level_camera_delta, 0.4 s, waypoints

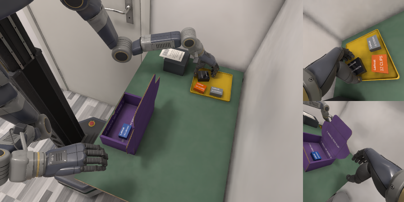R -160 595 214, 40 91 12, 87 -42 26, 54, tips 15 12 125, 21 81 125, 4 81 125, -13 82 122, -28 84 109. L 283 756 718, 0 100 0, -100 0 -1, 74, tips 15 -2 125, 21 -91 125, 4 -91 126, -13 -92 122, -27 -93 108. Base. Camera 1605, 2 81 59, 100 -2 0

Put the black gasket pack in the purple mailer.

R500500500500500500499t500500500i500501500m500500500r500500500l500500500 L500502499500500500501t500500500i500500500m500500500r500500500l500500500 B500500500
